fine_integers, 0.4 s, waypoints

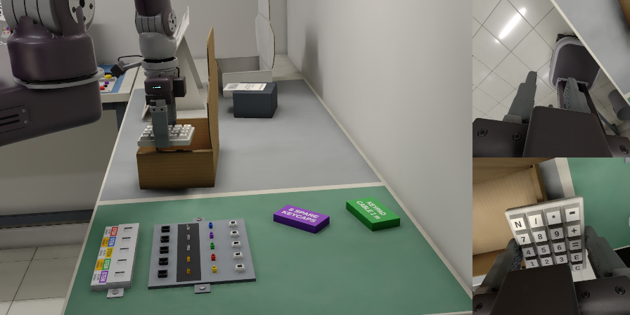R 335 -51 122, 0 -1 -100, -71 -70 0, 83. L 301 256 173, 0 0 -100, 0 -100 0, 39. Base. Camera -344 -1046 513, 61 71 -35, 74 -67 -4
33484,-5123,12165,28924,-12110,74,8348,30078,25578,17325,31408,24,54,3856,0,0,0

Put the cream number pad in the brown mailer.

44999,5693,10289,29262,-11392,22,7873,30067,25610,17290,31408,24,51,3857,4,26,1
